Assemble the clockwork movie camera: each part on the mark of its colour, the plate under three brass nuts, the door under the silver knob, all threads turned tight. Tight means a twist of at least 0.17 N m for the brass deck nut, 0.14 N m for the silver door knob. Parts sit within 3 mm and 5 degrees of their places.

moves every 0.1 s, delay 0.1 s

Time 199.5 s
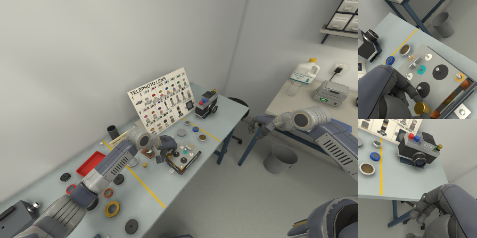C545 R584627352500600500473500596021t514529624i523564625m507565625r490540566l479539560e619583254 L486657344500600500418500442008t516470625i515439625m507456571r490459565l478460557e415620272

Lt496491498i503509497
Lt496490498i504509497
Lt495489498i504510497
Lt496488498i505510497
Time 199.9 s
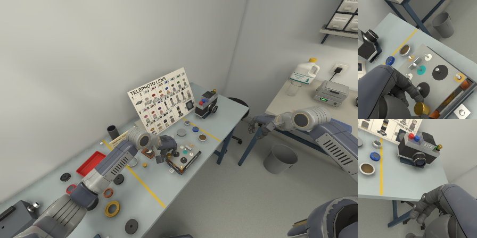C545 R584627352500600500473500596021t514529624i523564625m507565625r490540566l479539560e619584254 L486657344500600500418500442007t512470625i520440625m507456571r490459565l478460557e415620272

Lt497487498i504511497
Lt498487498
Lt499487498i499510498
Lt495497500i503500501
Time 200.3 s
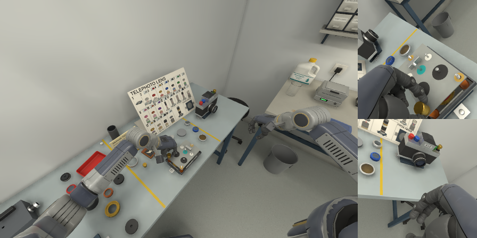C545 R584627352500600500473500596021t514529624i523564625m507565625r490540566l479539560e619584254 L486657344500600500419499442002t505467625i526444625m507456571r490459565l478460557e415620272

Lt494500499i505497500
Lt496501500i503496500
Lt502505500i498494500
Lt510507500i491493500
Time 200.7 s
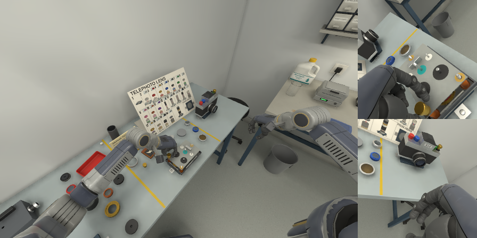C545 R584628352500600500473500596021t514529624i523564625m507565625r490540566l479539560e619584254 L486657344500600500419500442005t501468625i529440626m507456571r490459565l478460557e415620272

Lt515507500i487494500
Lt513503499i489497500
Lt507498499i494503499
Lt503492499i499508499
